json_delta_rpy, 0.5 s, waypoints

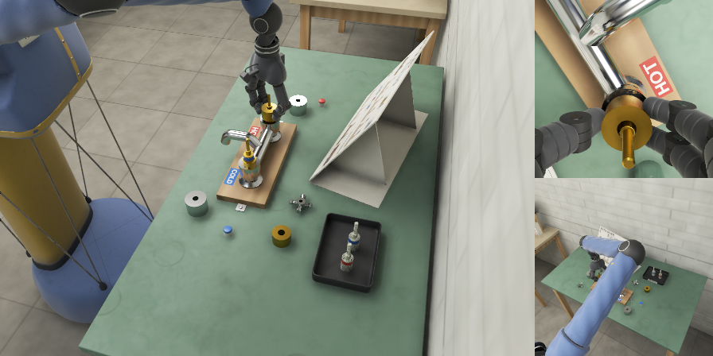R 760 3 116, 0 0 -100, -77 63 0, 32, tips 0 -27 176, 15 27 177, -15 28 178. Base. Camera 977 -978 894, -16 68 -72, 98 20 -3

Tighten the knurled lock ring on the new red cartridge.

{"arm": {"position": {"x": -1.2, "y": -0.9, "z": 0.4}, "rotation": {"roll": 0.0, "pitch": 0.2, "yaw": -55.6}, "grip": 0.11, "thumb": {"thumb_x": 0.0, "thumb_y": 25.2, "thumb_z": -9.8}, "index": {"index_x": 0.0, "index_y": -18.1, "index_z": -6.0}, "middle": {"middle_x": 0.0, "middle_y": -21.1, "middle_z": -7.1}}, "base": {"forward": -0.3, "left": 0.6, "turn_left": 0.0}}
